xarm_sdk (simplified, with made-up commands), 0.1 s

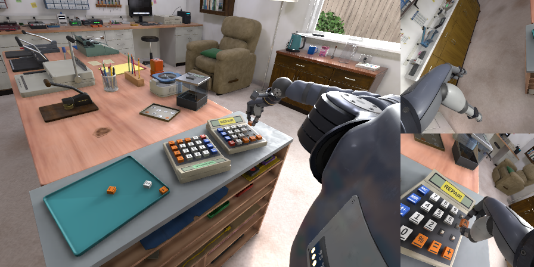R 159 -726 76, -1 0 -100, 57 -82 0, 6, tips 15 32 124, 15 62 125, 7 45 63, -10 43 56, -22 42 51. L 503 197 294, 0 0 -100, -100 0 0, 96, tips 15 12 123, 21 -106 124, 4 -106 125, -13 -107 122, -28 -104 102. Base. Camera 255 123 534, 13 -83 -55, -98 -19 6
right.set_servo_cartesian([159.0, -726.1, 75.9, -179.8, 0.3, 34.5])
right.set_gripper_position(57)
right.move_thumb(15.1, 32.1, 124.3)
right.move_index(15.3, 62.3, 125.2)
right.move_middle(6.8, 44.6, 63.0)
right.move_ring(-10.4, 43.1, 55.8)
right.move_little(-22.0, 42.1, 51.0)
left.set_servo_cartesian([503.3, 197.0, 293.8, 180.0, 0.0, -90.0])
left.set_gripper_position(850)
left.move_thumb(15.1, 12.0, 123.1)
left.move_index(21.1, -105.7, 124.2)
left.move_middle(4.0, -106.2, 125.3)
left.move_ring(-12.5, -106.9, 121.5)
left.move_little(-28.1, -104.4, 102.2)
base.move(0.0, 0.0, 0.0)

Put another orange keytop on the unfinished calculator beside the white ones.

right.set_servo_cartesian([160.0, -725.7, 66.8, -179.8, 0.1, 33.7])
right.set_gripper_position(0)
right.move_thumb(16.2, 46.0, 120.1)
right.move_index(17.6, 48.8, 121.2)
right.move_middle(6.8, 44.6, 62.9)
right.move_ring(-10.6, 43.4, 55.5)
right.move_little(-21.7, 42.1, 51.1)
left.set_servo_cartesian([503.4, 197.0, 293.7, 180.0, 0.0, -90.0])
